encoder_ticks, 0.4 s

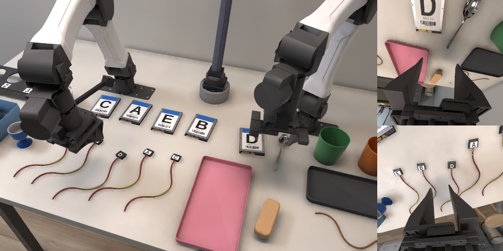R joints 9 24 83 79 86 18, 368 -225 94, -11 5 -99, 16 99 4, 38. L joints 25 -15 121 63 96 28, 248 208 100, 20 2 -98, -7 100 0, 75. Camera 829 167 659, -69 -21 -69, -30 95 1
2152,2325,2988,2942,3027,2251,38,2333,1877,3430,2767,3138,2371,75

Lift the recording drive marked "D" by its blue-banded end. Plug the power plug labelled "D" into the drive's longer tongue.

2192,2339,3042,2897,3002,2328,38,2619,1769,3568,2749,3226,2675,75
